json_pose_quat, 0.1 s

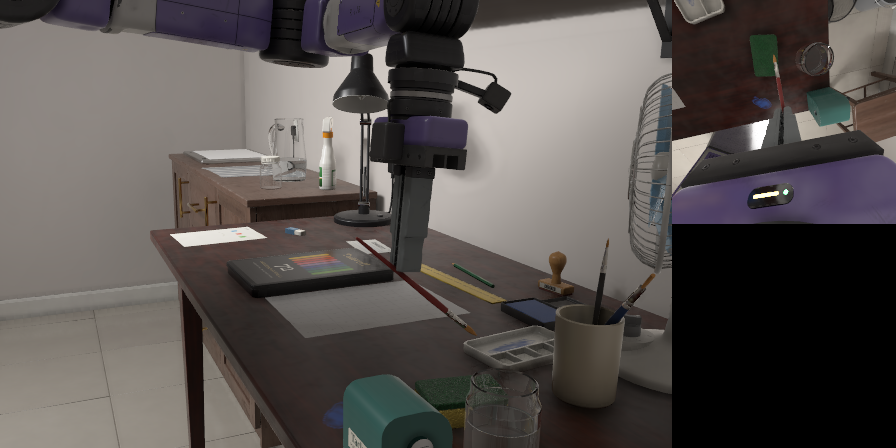R 781 50 200, -4 -12 -99, 72 -69 5, 4. Camera 963 -590 375, -37 91 -21, 93 38 0
{"arm": {"position": [0.781, 0.050, 0.200], "rotation": [0.046, 0.919, 0.390, -0.040], "gripper": 0.004}}

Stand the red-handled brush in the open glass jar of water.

{"arm": {"position": [0.822, 0.016, 0.232], "rotation": [0.084, 0.901, 0.400, -0.145], "gripper": 0.000}}
